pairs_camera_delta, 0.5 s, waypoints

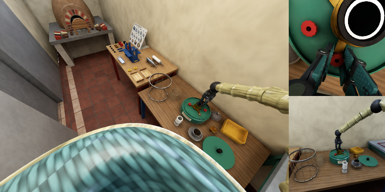R 576 68 953, 0 61 80, -62 -63 48, 22. Base. Camera 1618, 0 -61 -80

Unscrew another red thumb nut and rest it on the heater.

position x=-1 y=-4 z=-5 rotation rx=+0.0 ry=-22.9 rz=-30.0 grip=-8
